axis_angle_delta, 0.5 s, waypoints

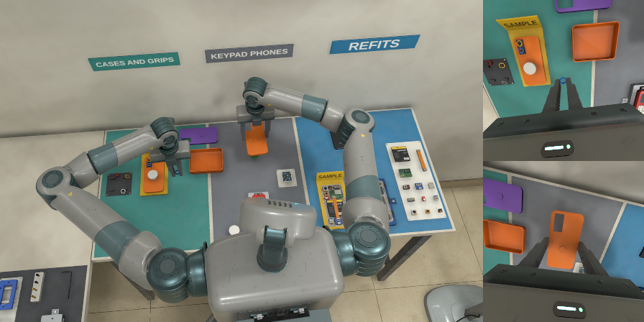R 651 -51 101, 0 0 -100, 0 -100 0, 76. L 533 251 102, 0 0 -100, 0 -100 0, 15. Base. Camera -220 87 1418, 50 -5 -86, -13 -99 -2

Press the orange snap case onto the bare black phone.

right position: 0.0 0.0 0.0; gripper: 6.8
left position: 0.0 0.0 0.0; rotation: -0.34 0.73 0.59 0.1; gripper: 0.0
base: -0.7 -15.6 -1.3
